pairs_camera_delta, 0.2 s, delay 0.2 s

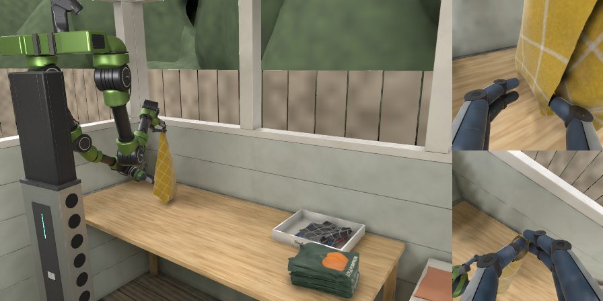R -369 -120 2186, 42 35 84, 87 -40 -27, 0, tips 0 -7 146, 12 1 147, -12 4 148. L -423 195 2291, 79 41 44, 38 22 -90, 26, tips 0 22 145, 12 -21 147, -12 -21 147. Base. Camera 1659, -2 -97 -25

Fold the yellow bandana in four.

R: thumb thumb_x=+0 thumb_y=+11 thumb_z=-5 index index_x=+0 index_y=-8 index_z=-4 middle middle_x=+0 middle_y=-10 middle_z=-5 | L: position x=+0 y=+0 z=+0 grip=-14 thumb thumb_x=+0 thumb_y=-7 thumb_z=+0 index index_x=+0 index_y=+9 index_z=+0 middle middle_x=+0 middle_y=+9 middle_z=+0 | base forward=+0 left=+0 turn_left=+0.0
